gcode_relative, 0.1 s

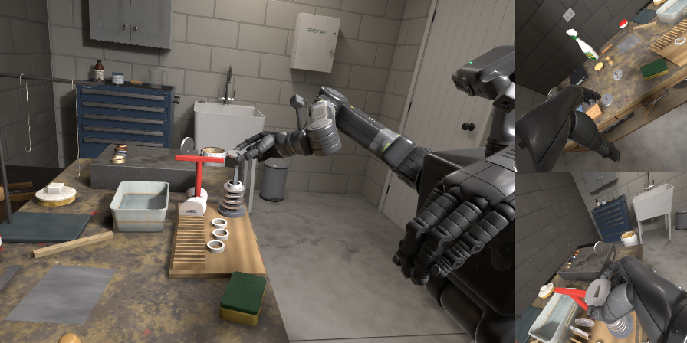R 546 -276 179, 87 2 -50, 3 -100 2, 36, tips 16 12 124, 15 82 126, 7 45 62, -10 43 56, -22 42 51. L 381 281 238, 0 0 -100, -100 0 0, 96, tips 15 12 123, 21 -106 124, 4 -106 125, -13 -107 122, -28 -104 102. Base. Camera 657 542 411, -19 -93 -32, -98 16 12

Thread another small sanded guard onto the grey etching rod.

T1 G91 G1 X0.4 Y0.5 Z-1.2 A0.0 B0.1 C-0.5 S20.9
T2 G91 G1 X0.0 Y-0.4 Z0.1
